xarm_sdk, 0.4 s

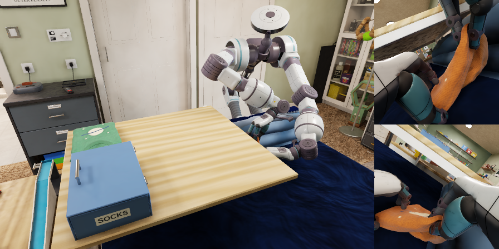R 687 -321 717, 10 -39 -91, 22 -89 41, 3, tips 20 39 155, 33 59 154, 6 65 156. L 801 -332 630, -23 -51 -83, 11 83 -54, 63, tips 21 -16 154, 30 -100 154, 6 -100 155. Base. Camera 1679 -936 1407, -86 20 -46, 24 97 -2
right.set_servo_cartesian([686.5, -321.0, 717.2, 156.1, 0.0, 13.9])
right.set_gripper_position(22)
right.move_thumb(19.7, 38.8, 155.0)
right.move_index(32.8, 59.3, 153.8)
right.move_middle(6.0, 65.3, 155.9)
left.set_servo_cartesian([800.9, -331.6, 630.2, -146.9, -7.7, 167.7])
left.set_gripper_position(454)
left.move_thumb(21.4, -16.3, 153.8)
left.move_index(29.8, -100.0, 154.5)
left.move_middle(5.6, -100.4, 154.7)
base.move(0.0, 0.0, 0.0)

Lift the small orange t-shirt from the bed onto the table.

right.set_servo_cartesian([689.2, -319.3, 731.4, 157.9, -0.2, 13.6])
right.set_gripper_position(0)
right.move_thumb(24.4, 76.8, 140.9)
right.move_index(28.2, 43.7, 146.2)
right.move_middle(6.8, 53.1, 149.6)
left.set_servo_cartesian([797.5, -331.9, 629.1, -146.9, -8.2, 167.7])
left.set_gripper_position(488)
left.move_thumb(21.4, -11.3, 152.8)
left.move_index(29.7, -100.2, 154.5)
left.move_middle(5.6, -100.5, 154.7)
base.move(-0.1, -0.1, 0.0)
